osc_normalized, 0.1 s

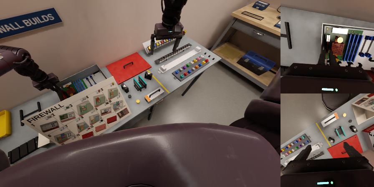R 536 -201 340, 0 0 -100, 0 100 0, 110. L 551 485 105, 0 1 -100, 48 -88 0, 12. Base. Camera 122 -9 668, 48 -8 -87, -17 -99 0

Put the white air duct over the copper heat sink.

[-0.002, -0.001, 0.001, 0.000, 0.000, 0.000, -1.00, -0.001, -0.001, 0.040, 0.000, 0.000, 0.000, 0.79, 0.000, 0.000, 0.000]
